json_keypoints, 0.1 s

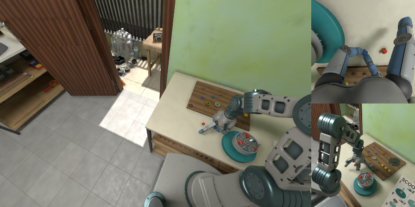R 430 -31 845, 0 0 -100, 74 67 0, 10, tips 0 -14 158, 114 0 146, 0 15 158, -108 0 150. Base. Camera 5 193 1543, 51 23 -83, 41 -91 0
{"arm": {"points": [430.3, -31.3, 964.7, 418.6, -41.2, 844.8, 440.9, -21.3, 844.7], "thumb": [0.0, -14.3, 157.5], "index": [114.2, 0.0, 146.1], "middle": [0.0, 14.6, 157.8], "ring": [-108.4, 0.0, 149.7]}, "base": [0.0, 0.0, 0.000]}

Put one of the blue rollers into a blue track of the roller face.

{"arm": {"points": [402.6, -54.5, 1001.6, 393.5, -60.2, 881.7, 405.8, -44.4, 881.7], "thumb": [0.0, -9.8, 155.6], "index": [107.2, 0.0, 150.1], "middle": [0.0, 7.1, 153.9], "ring": [-106.6, 0.0, 151.0]}}
